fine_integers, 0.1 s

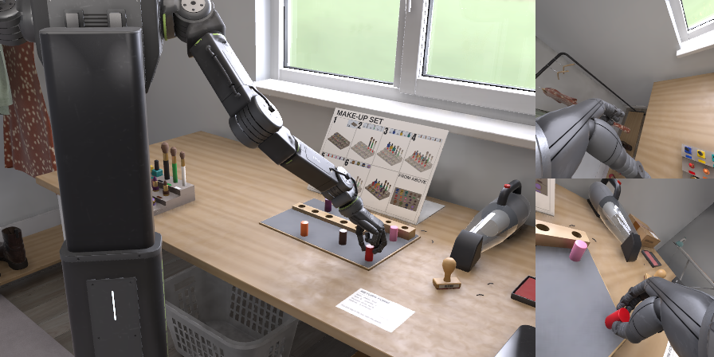R -53 -654 803, 0 0 -100, -39 -92 0, 15, tips 13 25 104, 20 52 105, 5 53 105, -8 33 51, -18 33 46. L 546 32 1351, 0 0 -100, -100 0 0, 81, tips 13 10 103, 18 -89 104, 3 -90 105, -11 -90 102, -24 -88 86. Base. Camera -1330 -223 1511, 92 -12 -36, -13 -99 0
-5293,-65386,80282,-30774,6263,41,1506,1275,2489,10417,1983,5211,10500,540,5299,10490,-793,3344,5108,-1751,3305,4602,54642,3160,135119,22204,-22217,-42,8060,1267,1035,10330,1772,-8903,10426,334,-8952,10525,-1053,-9010,10210,-2365,-8787,8574,0,0,0

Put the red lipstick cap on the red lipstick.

-4809,-64795,82413,-30795,6131,61,53,1379,3508,10209,1893,4679,10334,526,4856,10321,-795,3349,4976,-1751,3305,4402,54628,3162,135134,22205,-22215,-55,8060,1267,1035,10330,1773,-8903,10426,334,-8952,10525,-1053,-9010,10210,-2365,-8787,8574,-3,-3,0
